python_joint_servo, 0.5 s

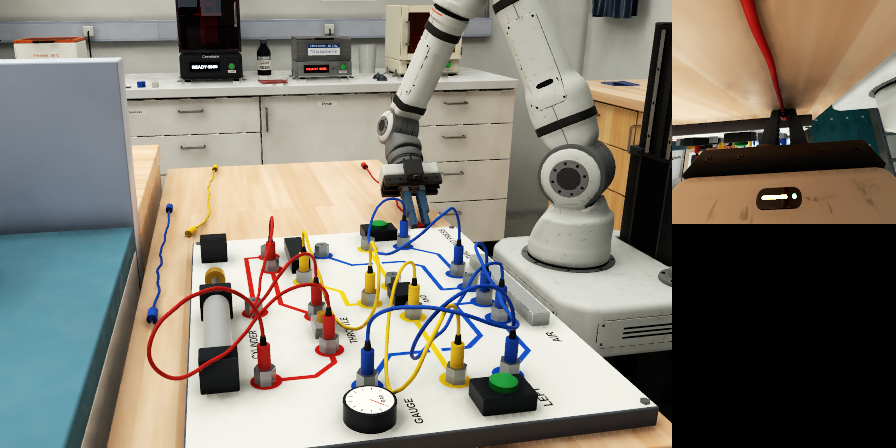R joints 42 19 136 39 68 20, 326 -69 15, 2 77 -64, -100 2 0, 12. Torso joints 393. Base. Camera 701 1074 402, -18 -93 -31, -98 19 0
arm.servo_j([0.741, 0.336, 2.376, 0.672, 1.193, 0.345])
arm.gripper.move(0.012)
torso.move(0.393)
base.move(0.000, 0.000, 0.000)

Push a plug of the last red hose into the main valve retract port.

arm.servo_j([0.738, 0.337, 2.377, 0.672, 1.183, 0.346])
arm.gripper.move(0.000)
